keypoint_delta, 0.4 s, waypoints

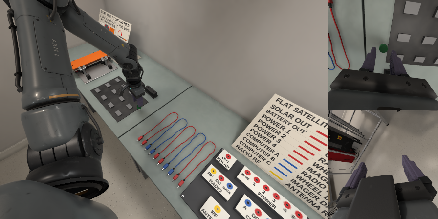R -465 512 -502, -68 59 -44, -13 49 86, 94. L -142 598 528, 0 100 0, -62 0 79, 36. Base. Head 72 52. Camera 1461, 0 78 62, 100 0 0

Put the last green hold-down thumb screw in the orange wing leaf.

L500537500500499500500499500 B500500500
